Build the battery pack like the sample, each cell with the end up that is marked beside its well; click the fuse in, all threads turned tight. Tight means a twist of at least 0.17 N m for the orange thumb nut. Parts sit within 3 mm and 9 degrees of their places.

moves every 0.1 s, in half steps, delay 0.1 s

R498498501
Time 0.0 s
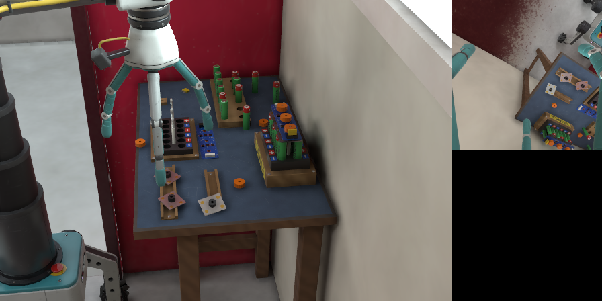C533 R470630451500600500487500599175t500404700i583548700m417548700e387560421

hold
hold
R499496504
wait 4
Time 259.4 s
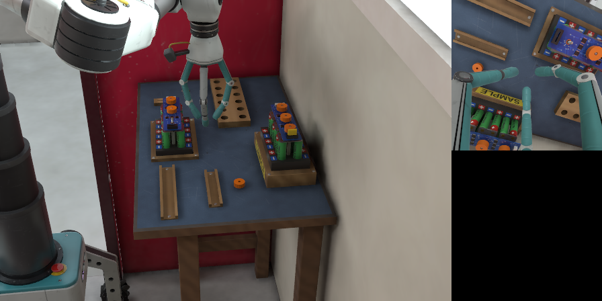C533 R489673543500600500501500600032t500478699i519511700m480511700e444587464

R572512389499480498500
R568530398499482498500
R553562419498486499500
R535590447
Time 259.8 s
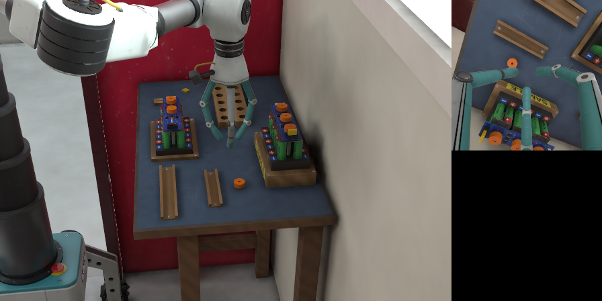C533 R501678525500600500491500600032t500478699i519511700m480511700e441586458

R518590474498494499500e497530512
R507568491
R500536500
R498516501501500498500
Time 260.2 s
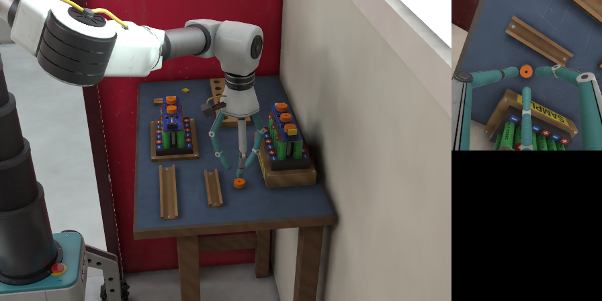C533 R504691521500600500488500599032t500478699i519511700m480511700e441591460

hold
hold
R498496501
hold
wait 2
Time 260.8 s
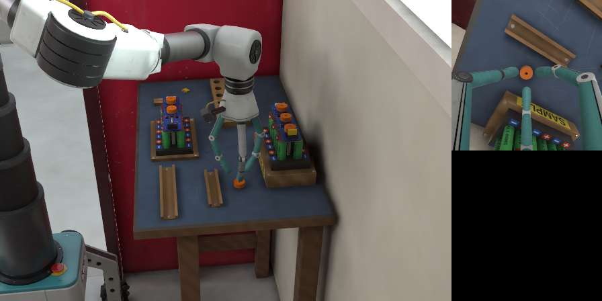C533 R504691521500600500488500599032t500478699i519511700m480511700e440591460

R498496501
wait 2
R499508502m501500500
R499520502
R499532502
R498534499
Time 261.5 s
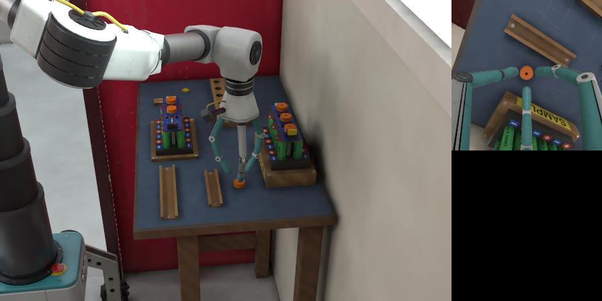C533 R504694521500600500488500599032t500478699i519511700m481511700e440592461

R498524501
R498512501
hold
hold
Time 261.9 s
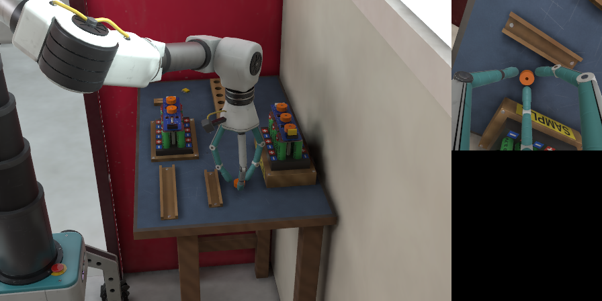C533 R504698521500600500488500599031t500478699i519511700m481511700e440594462

hold
Rt500505500i496497500m505497500
hold
Rt500505500i496497500m505497500
Rt500505500i496498500m505497500
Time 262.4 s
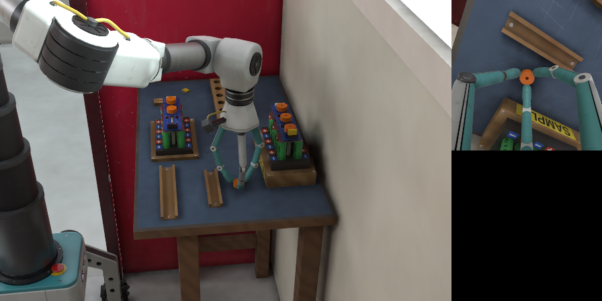C533 R504698521500600500488500599022t500482700i516509700m485509700e440594462

Rt500501499i498499499m502499499
Rt500504498i493496497m507496497
Rt500508497i488494496m512493495
Ri489494497m511493496
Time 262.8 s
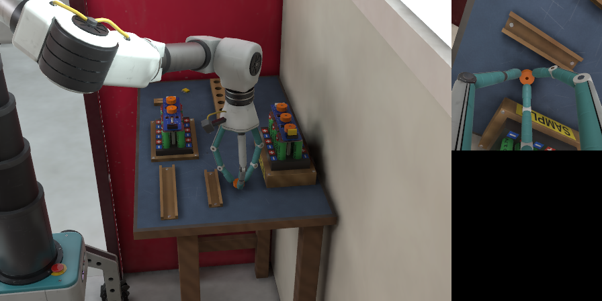C533 R504698521500600500488500599020t500484699i514508699m486508699e440594462

hold
hold
R495484503500496500500i490495496
R492468508500488500500
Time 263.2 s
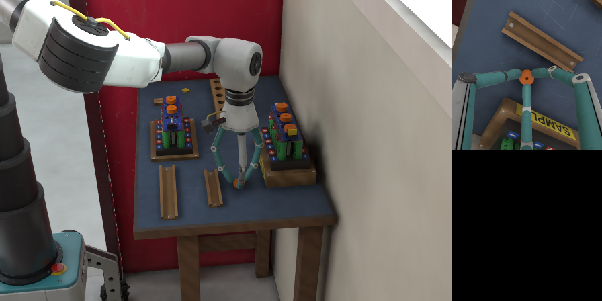C533 R504698521500600500488500599019t500484699i514508699m486508700e440594462

R478456521500460500500
R463454535500430500500
R450456546500406500500e506474493
R446460552500396500500e507472496
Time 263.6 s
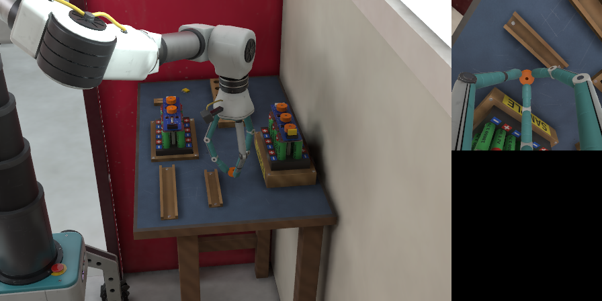C533 R499690526500600500455500589019t500484699i514507699m486508700e441590460

R443462555500394500500
R441464554499392502500
R441464554499392502500
R441464554500392500500
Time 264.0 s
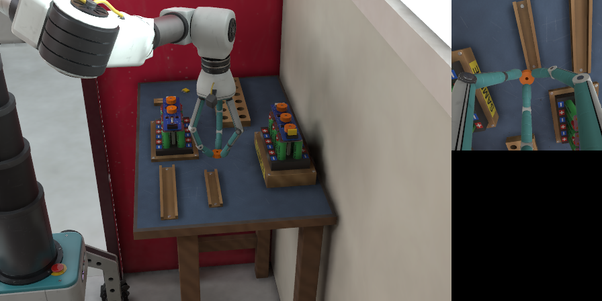C533 R489684535500600500410500544019t500484699i514507699m486508700e442586460

R443462555500392500500
R443462555500392500500e516472511
R444464553500392500500
R443464555500392500500
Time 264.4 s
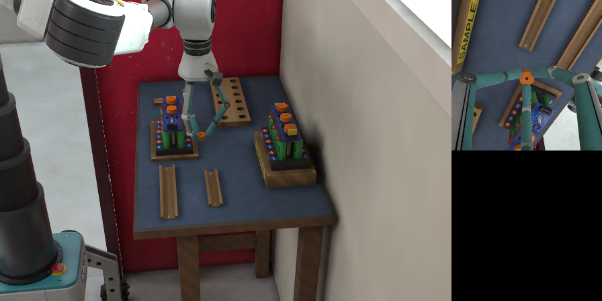C533 R480678544500600500402500481019t500484699i514507699m486508700e445582463

R442464552499392502500
R442464552499392502500
R444466553501396502500
R449474550502402501500
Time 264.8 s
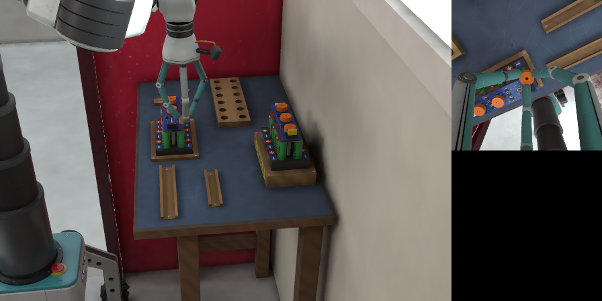C533 R470673553500600500433500426019t500484699i514507699m486508700e449579467

R460490539500424500500
R473506524500450500500
R486510513
Ri490496497
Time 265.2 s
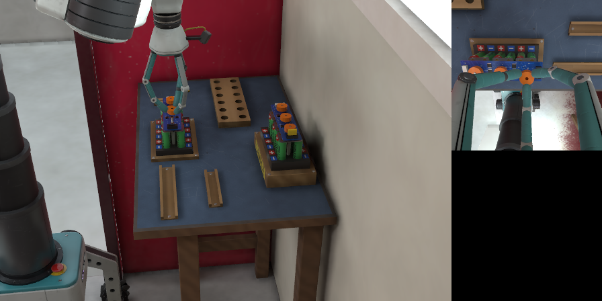C533 R465672558500600500463500407019t500484699i514507699m486508700e451578471

hold
R498498501500500500500
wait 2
R498502499
R498508499
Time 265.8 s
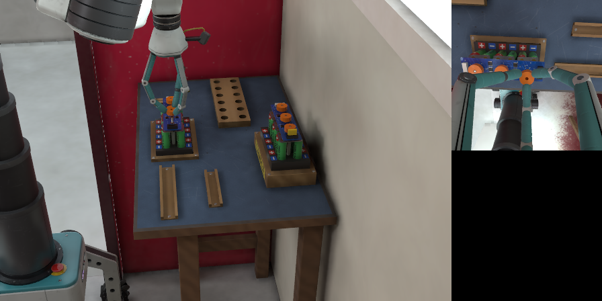C533 R465673558499600500464500407019t500484699i514508699m486508700e451579471

R498516499
R498518501e499504498
R497518503
R497514503
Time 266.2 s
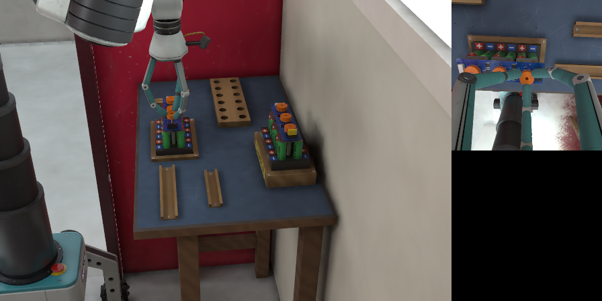C533 R465676558499600500464500407019t500484699i514508699m486508700e451580471

R498508501
hold
R498500501
hold
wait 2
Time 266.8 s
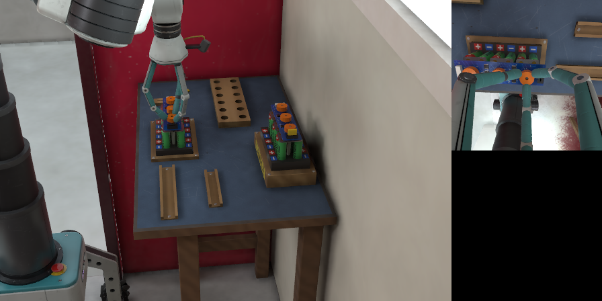C533 R465677558499600500464500407019t500484699i514508699m486508699e451580471

hold
R498500501t500507498m512494495
R498502501
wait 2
R498500501500544500500t500508498i488494496m514493496
R498500501500588500500t500510497i485493494m516491494
R498500501500620500500t500511497i484493494
R498502501498630499500m516490494
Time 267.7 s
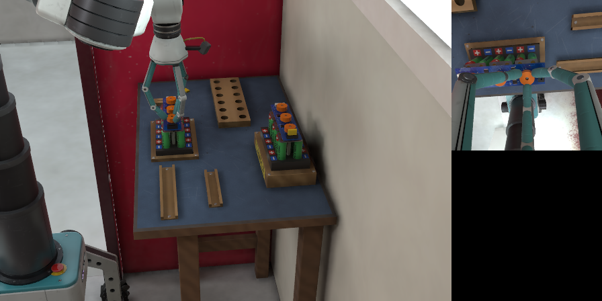C533 R465677558500600500438500422019t500484699i514507699m487508699e450583471

R498500501498632499500
R498500501498634499500e488528492
R498500501500634500500
R498500501500634500500
